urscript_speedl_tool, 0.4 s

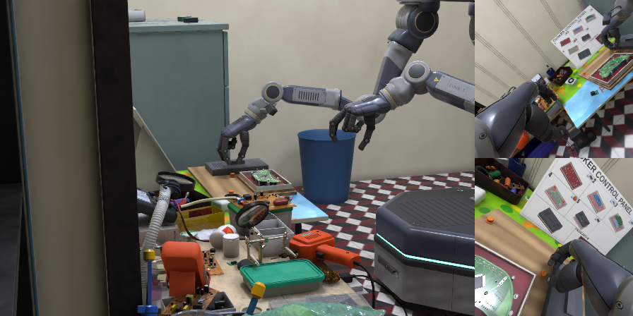R -21 517 2204, -7 100 -2, -97 -7 -23, 15, tips 15 32 124, 24 62 125, 6 61 125, -10 40 67, -21 39 60. L 278 394 1871, -31 95 0, 95 31 2, 57, tips 15 -10 124, 23 -83 125, 6 -83 125, -10 -41 66, -21 -39 59. Base. Camera 903, 0 23 97, 100 2 0

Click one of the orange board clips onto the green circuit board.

speedl(in_tool([0.004, -0.001, 0.089, 0.00, 0.00, 0.00]), a=5) # right
rq_move(216) # right
set_thumb([0.000, 0.000, 0.000]) # right
set_index([0.000, 0.000, 0.000]) # right
set_middle([0.000, 0.000, 0.000]) # right
set_ring([0.000, 0.000, 0.000]) # right
set_little([0.000, 0.000, 0.000]) # right
speedl(in_tool([-0.002, 0.001, 0.001, 0.00, 0.00, 0.00]), a=5) # left
rq_move(102) # left
set_thumb([0.000, 0.000, 0.000]) # left
set_index([0.000, 0.000, 0.000]) # left
set_middle([0.000, 0.000, 0.000]) # left
set_ring([0.000, 0.000, 0.000]) # left
set_little([0.000, 0.000, 0.000]) # left
set_base([0.000, 0.000, 0.000])
